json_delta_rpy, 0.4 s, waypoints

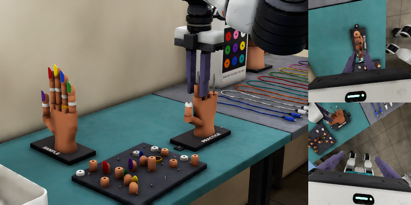R 370 45 348, 0 0 -100, 0 -100 0, 128. L 534 263 151, 0 0 -100, -77 -63 0, 30. Camera -715 566 553, 94 -14 -32, -15 -99 0

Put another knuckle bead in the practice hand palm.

{"right": {"position": {"x": -0.1, "y": -0.1, "z": 0.0}}, "left": {"position": {"x": -0.3, "y": -0.7, "z": 13.1}}}
